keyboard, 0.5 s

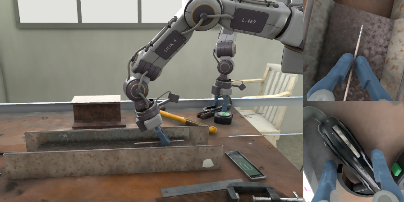R 296 397 1144, -7 100 -3, 37 0 -93, 51. L 40 362 749, 46 88 4, 9 0 -100, 2. Base. Camera 423, 0 31 95, 100 0 0

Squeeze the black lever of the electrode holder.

R> x9 L> f2 z12
